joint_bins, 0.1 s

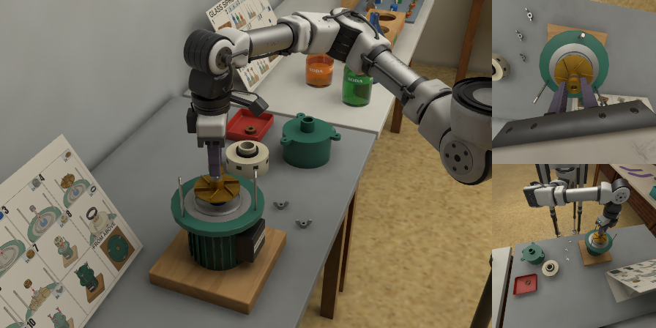R joints 37 105 -76 105 -72 99 -131, 684 142 255, -1 0 -100, -37 93 0, 25. Torso joints 592. Base. Camera 296 899 845, 33 -75 -57, -92 -39 -1

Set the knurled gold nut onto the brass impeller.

128 126 129 128 127 129 115 0 128 128 128 128
